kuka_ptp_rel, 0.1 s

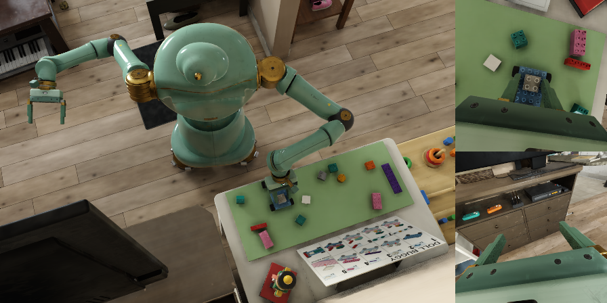R joints -47 17 93 107 -74 74 -86, 183 -641 155, 93 -12 -36, -9 -99 10, 110. L joints 96 54 -78 122 -156 109 42, 567 243 71, 42 9 -90, 21 -98 0, 43. Torso joints 143. Base. Camera 937 5 1635, -35 3 -94, 11 99 -1

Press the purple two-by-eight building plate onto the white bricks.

R: PTP_REL {A1 -0.02, A2 -0.05, A3 0.04, A4 0.12, A5 -0.01, A6 -0.03, A7 0.06}
L: PTP_REL {A1 -0.08, A2 3.35, A3 1.16, A4 0.42, A5 1.86, A6 -1.25, A7 -2.11}
